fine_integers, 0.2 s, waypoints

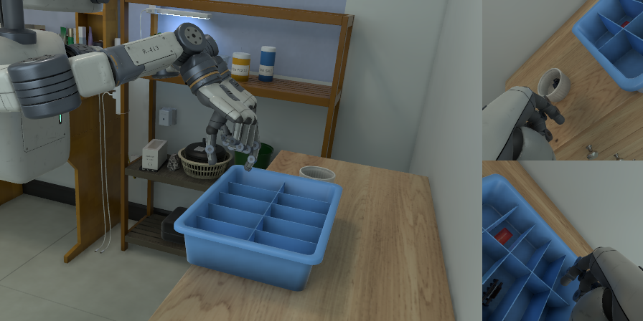R 532 -37 168, 2 -19 -98, 100 3 2, 33, tips 15 13 125, 15 80 125, 6 43 74, -10 40 66, -21 39 59. L 449 270 121, 1 8 -100, -100 -1 -1, 36, tips 15 -12 124, 15 -82 125, 7 -43 75, -9 -40 66, -22 -39 60. Camera 764 -785 460, -26 90 -35, 95 30 9
53210,-3685,16768,20767,21428,-1821,3330,1531,1339,12450,1521,8017,12542,616,4322,7434,-977,4002,6584,-2102,3947,5915,44924,26976,12074,-21886,21689,731,3583,1482,-1171,12424,1513,-8185,12542,653,-4321,7455,-950,-3983,6577,-2155,-3907,5988

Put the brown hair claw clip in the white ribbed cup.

51879,-8224,18372,20603,21922,-1616,3313,1474,1284,12451,1526,7980,12545,617,4324,7447,-980,4004,6594,-2069,3951,5928,46722,22225,12102,-21819,21614,799,3559,1562,-1202,12422,1516,-8196,12544,655,-4324,7377,-954,-3982,6568,-2150,-3912,5992
